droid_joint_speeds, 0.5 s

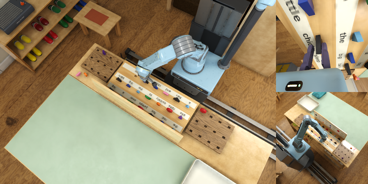R joints -2 31 -43 130 31 39 6, 380 -203 28, 0 1 -100, 100 2 0, 22. Torso joints 391. Base. Camera 863 173 1342, -27 -26 -93, -57 82 -6

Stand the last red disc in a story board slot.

[-0.34, -0.21, -0.25, 0.00, -0.34, 0.20, 0.29, 0.69, 0.000, 0.000, 0.000, 0.000]
